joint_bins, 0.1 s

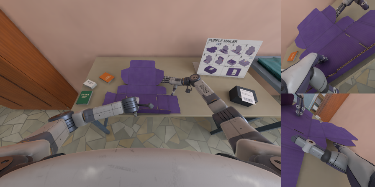R joints 41 33 -38 53 104 -59 -81, 640 -235 767, 14 29 -95, 42 85 32, 96, tips 123 19 41, 26 144 97, 5 150 106, -18 145 98, -39 125 83. L joints 38 27 -73 118 15 -92 72, 422 31 803, -10 1 -100, -99 6 10, 96, tips 16 8 123, 21 -104 125, 3 -107 125, -12 -106 121, -28 -103 103. Torso joints 700. Base. Head 0 54. Camera 121 0 1402, 58 0 -81, 0 -100 0

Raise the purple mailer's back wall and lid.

127 135 126 139 137 121 127 254 128 128 128 128 128 128 128 129 127 128 128 128 128 128 128 128 128 128 128 128 128 128 255 128 128 128 128 128 128 128 128 128 128 128 128 128 128 128 128 128 128 128 128 128
